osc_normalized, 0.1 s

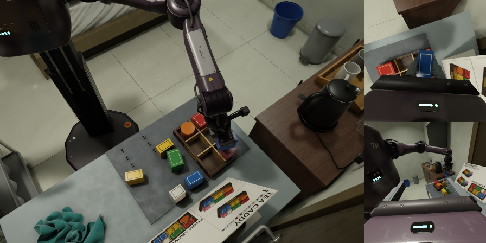R 319 -97 477, -8 99 -7, 99 7 -11, 110. L 518 569 184, 2 37 -93, 100 -5 1, 36. Base. Camera 845 272 1015, -46 16 -87, 29 96 2

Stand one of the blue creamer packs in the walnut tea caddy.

[0.000, 0.000, 0.000, 0.000, 0.000, 0.000, -1.00, 0.036, -0.052, 0.000, -0.001, 0.000, 0.111, 0.43, 0.000, 0.000, 0.000]
